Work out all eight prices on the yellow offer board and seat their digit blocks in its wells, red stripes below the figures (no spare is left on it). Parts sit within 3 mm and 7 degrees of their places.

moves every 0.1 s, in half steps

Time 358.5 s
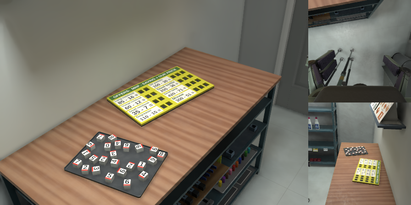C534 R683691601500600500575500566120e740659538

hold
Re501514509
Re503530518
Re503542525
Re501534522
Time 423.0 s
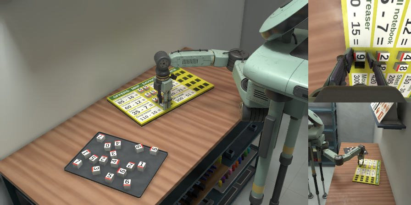C534 R504744606500600500437500577040e593691614

R500474500
R495458496500504500500e492470498
R487448484500508500500
R468448463500516500500
R448456440500524500500
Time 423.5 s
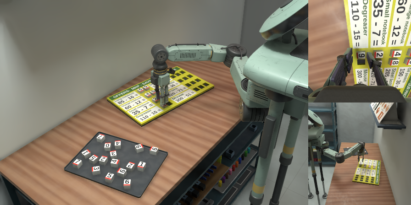C534 R499732601500600500443500582040e589685614

R429470418500534500500e418468488
R418482401500542500500e401472482
R412492395500544500500e394476474
R407498389500546500500e387480465
R409500393500546500500e390488458
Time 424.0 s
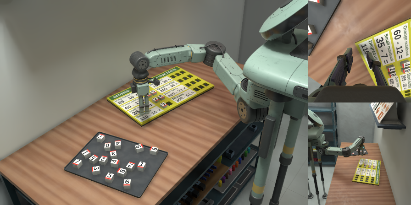C534 R479729577501600500475500597040e563678608

R411500394498546501500e392490450
R410500392499548503500e395488442
R409500393501548502500e396492432
R408500391501546502500e396492420
R408502391500546500500e399494409
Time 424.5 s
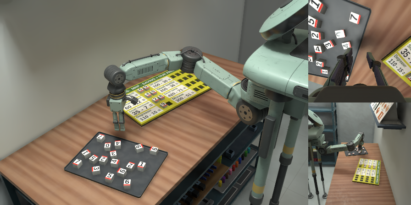C534 R453729546501600500520500598040e534675590

R410504395499546503500e409500406
R410508395499546503500e416504398
R414518399499544503500
R422528408501540502500
R440540433501530502500
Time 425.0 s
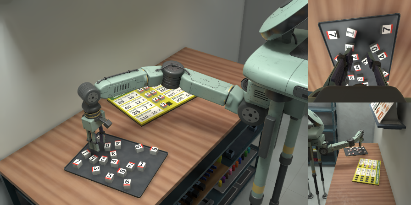C534 R431733519501600500556499583040e512678563

R458548453501520502500
R476540477499512503500
R490522494
hold
hold
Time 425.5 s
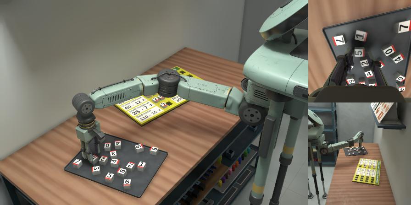C534 R427739515500600500562500578040e508683555

hold
R500510500
R500520500e501500502
R500526500e497504499
R499522503
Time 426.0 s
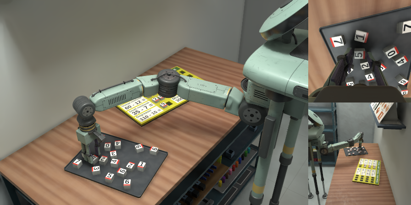C534 R427743515500600500562500579040e508683555

R500516500
R498510501500500500485
R500504500
hold
hold
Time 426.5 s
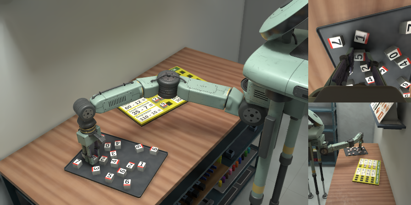C534 R427745515500600500562500579031e508685555

hold
hold
R500496500500500500493
R500480500500500500504
R501460502500502500500
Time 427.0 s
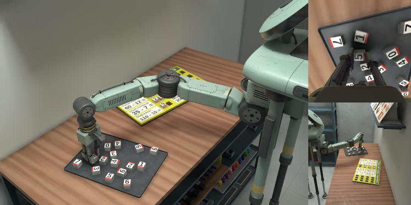C534 R427742515500600500562500579031e508684555

R509442511500506500500
R521436525500512500500
R540442547500524500500e534460557
R560454567500536500500e547462581
R574474585499546498500e563472598
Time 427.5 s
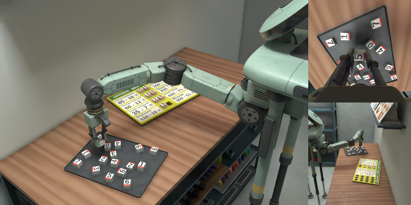C534 R437728526499600500577501564031e515675566

R584486598499552498500e578476603
R589494604499554498500e588478600
R592498604498556497500e592482591
R589500604498556497500e596486582
R588502602501554497500e599486571
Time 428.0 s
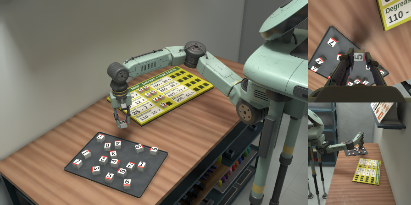C534 R460727553499600500598501520031e538670592

R588502602501554497500e603484562
R589500604499556498500e608484555
R589500604499556498500e610488546
R588502602499554498500e610490537
R588502600499554498500e607490528
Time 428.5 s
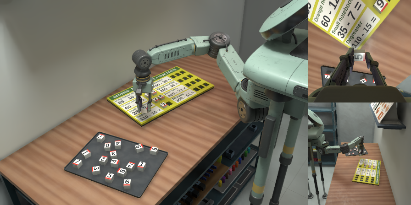C534 R483727580499600500596501470031e567666606

R588502602501554497500e607492521
R588506602502554499500e603494512
R586512601500554500500e600496507
R578522592499548498500e584502504
R569532579499542498500e570510502
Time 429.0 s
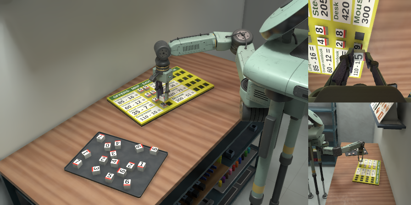C534 R505730605500600499572500430031e594665609

R549542555502530499500
R530542534502518499500
R512528514
R503510505500502500500
hold
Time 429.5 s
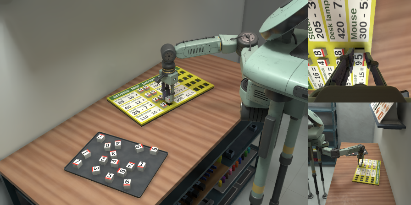C534 R511738612500600500563500422031e601669610

hold
R500500500
R500504500
R500510500
R499512498
R499512498
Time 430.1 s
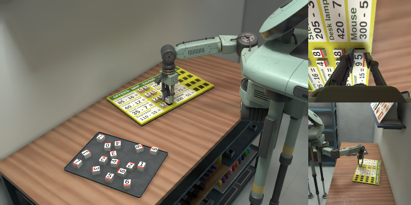C534 R511739612500600500563500422031e601670610

R500510500
R501512502
R500512500
R500512500
R500512500
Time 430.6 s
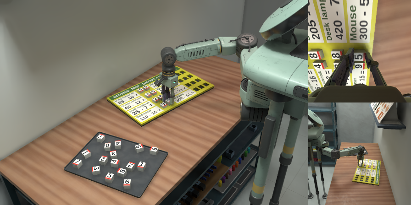C534 R511742612500600500563500422031e601671610

R500510500
R500506500
hold
R500500500
hold
R500500500500500500510
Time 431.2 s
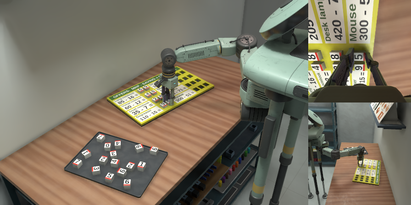C534 R511744612500600500563500422031e601672611

R500500500500500500509
hold
hold
R500498500
R500484500e500486496
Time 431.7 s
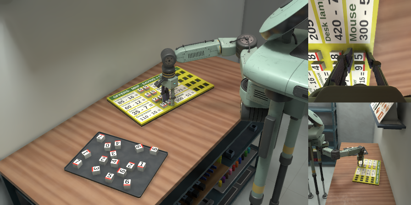C534 R511744612500600500563500422040e601672611

R497466499e499478494
R490452490500496500500e492476493
R477446479500490500500e481476495
R456452458500478500500e457480496
R434464438500468500500e435486497
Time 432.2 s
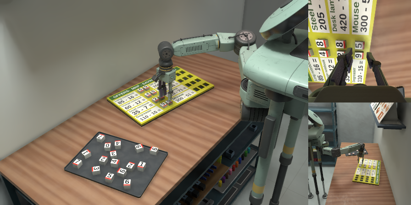C534 R506732607500600500569500428040e596666609

R418478422500460500500e414496497
R405486411500454500500e396502494
R404494409500452500500e390506488
R399500405500452500500e385508479
R403502407500454500500e389512472
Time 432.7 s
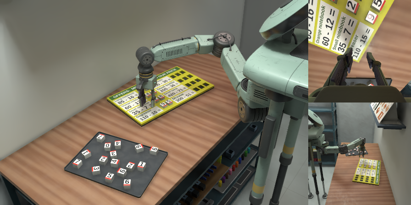C534 R482729585500600500592500461040e569666606

R402500406501452502500e388514464
R401500408501452502500e391514455
R404500409499452503500e393516447
R403500407498452501500e394518437
R401500408501452502500e398518426
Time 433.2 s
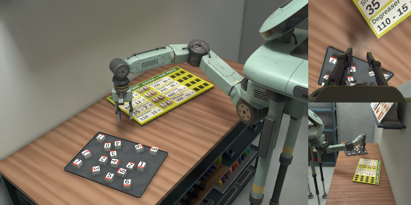C534 R456728560501600499600499504040e540671593

R401500408501454502500e401516416
R400502407499452503500e404516405
R401506408499452503500
R401512408501452502500
R411524417501456502500
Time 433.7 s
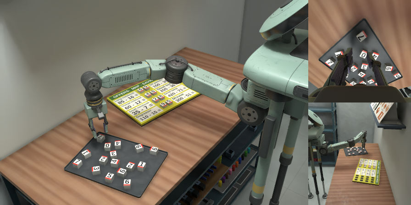C534 R433729538501600499591499542040e514676566

R423534431502464503500
R446542452502474503500
R465546469499484503500
R483530489499492503500
R493510499
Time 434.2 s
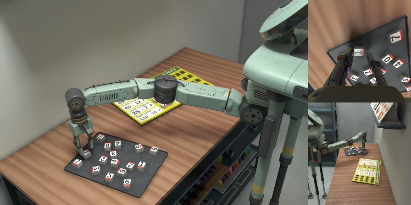C534 R418739523501600500577500563040e505684546

hold
hold
R499512503
R501520502e500502504
R500526500
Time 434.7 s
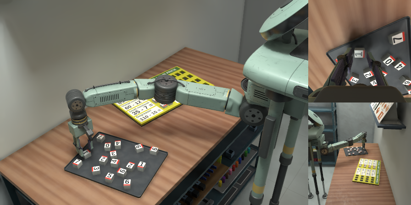C534 R418741524500600500577500564040e505685547

R500522500
R500518500
R500510500500500500485
R500504500
hold
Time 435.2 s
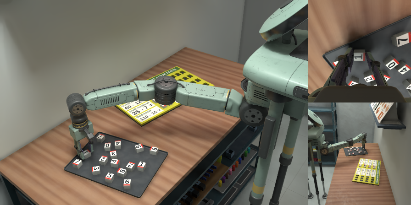C534 R418745524500600500577500564037e505686547

hold
hold
hold
R500498500500500500493
R500480500500500500504
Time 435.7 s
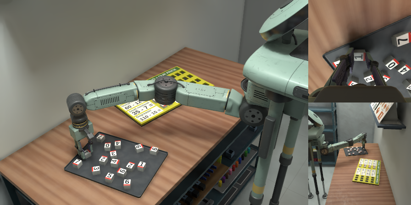C534 R418745524500600500577500564031e505686547

R501460502
R507442512500504500500
R517434527500508500500
R534442552500516500500e526458563
R548456574499522498500
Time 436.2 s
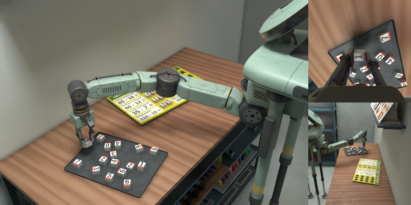C534 R421731529499600500581501559031e508679554

R562474596499528498500
R572486609499530498500e567480614
R576494616499532498500e576482609
R576496616499534498500e578486596
R576500616499534498500e580492586
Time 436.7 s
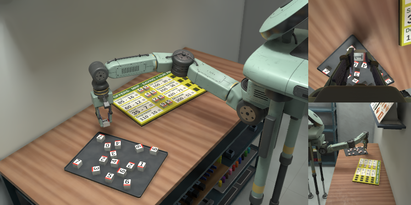C534 R437727554499600500593501538031e526673582

R575502614499534498500e581494576
R575502614499534498500e582492566
R576500616501534497500e585492558
R575500614501532497500e583496550
R574500612500532500500e583498546
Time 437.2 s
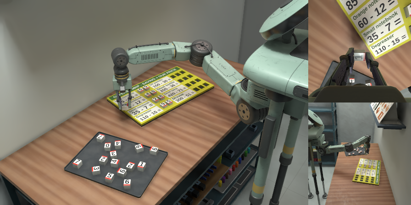C534 R459727587500600500600500505031e549671599

R574500612500534500500e580496538
R574500612500534500500e575496532
R575500614501532497500e574500526
R575502614499532498500e566500520
R573502611500532500500e560502517
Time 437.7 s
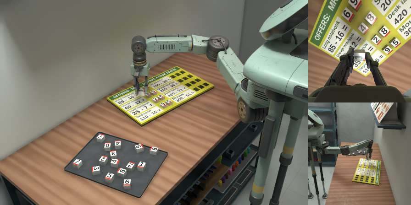C534 R479727617500600500597500475031e568671608

R576500616502534499500e558502514
R576498616502534499500e550504511
R575500614502534499500e542506509
R573500611500532500500e531502506
R576502616500534500500
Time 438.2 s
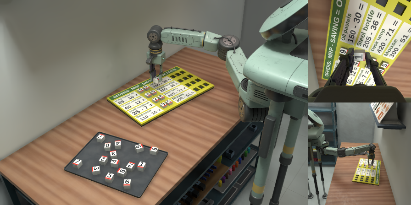C534 R496727644500600500586500449031e581672610

R576504616502534499500
R573512611502532499500
R565522601502528499500e495518503
R556532588502524499500e487518501
R539542563502518499500
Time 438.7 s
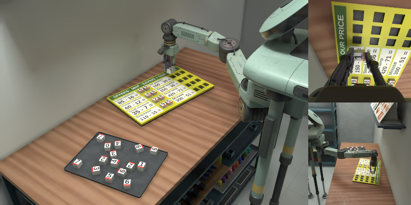C534 R517731675500600499567499426031e581677612

R522544536502512499500
R509528516
R501510506
R498502501
hold
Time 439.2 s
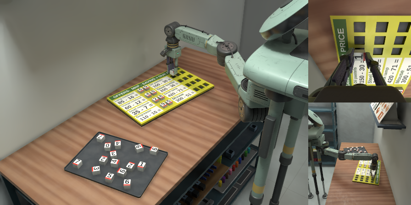C534 R520737680500600500563500422031e579681612

hold
hold
R499502498
R499506498
R500510500501500502500
R500512500
